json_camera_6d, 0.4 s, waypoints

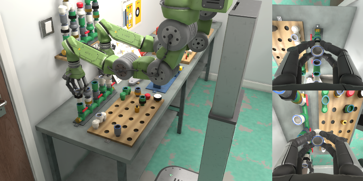R -158 -99 1464, 1 85 52, 90 22 -38, 9, tips 19 -12 146, 18 13 146, -18 14 146, -18 -16 146. L -302 5 1377, 0 85 53, -90 -23 37, 12, tips 19 13 146, 18 -15 146, -18 -15 146, -18 14 146. Base. Camera 904, 0 -85 -53
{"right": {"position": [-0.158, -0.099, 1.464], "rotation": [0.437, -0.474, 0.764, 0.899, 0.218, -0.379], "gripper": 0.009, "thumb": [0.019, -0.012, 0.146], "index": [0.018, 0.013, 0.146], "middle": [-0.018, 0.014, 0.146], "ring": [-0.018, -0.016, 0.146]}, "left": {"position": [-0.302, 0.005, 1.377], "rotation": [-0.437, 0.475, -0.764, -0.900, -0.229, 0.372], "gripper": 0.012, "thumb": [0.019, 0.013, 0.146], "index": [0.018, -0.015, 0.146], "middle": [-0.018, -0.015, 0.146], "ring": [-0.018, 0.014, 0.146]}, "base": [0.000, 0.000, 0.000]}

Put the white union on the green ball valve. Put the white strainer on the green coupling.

{"right": {"position": [-0.229, -0.118, 1.460], "rotation": [0.438, -0.470, 0.766, 0.899, 0.228, -0.374], "gripper": 0.000, "thumb": [0.019, -0.004, 0.142], "index": [0.018, 0.000, 0.140], "middle": [-0.018, -0.001, 0.140], "ring": [-0.018, -0.002, 0.140]}, "left": {"position": [-0.301, 0.007, 1.377], "rotation": [-0.437, 0.473, -0.765, -0.900, -0.232, 0.370], "gripper": 0.000, "thumb": [0.018, 0.004, 0.142], "index": [0.018, -0.002, 0.141], "middle": [-0.018, -0.002, 0.141], "ring": [-0.018, 0.001, 0.140]}, "base": [0.000, 0.000, 0.000]}
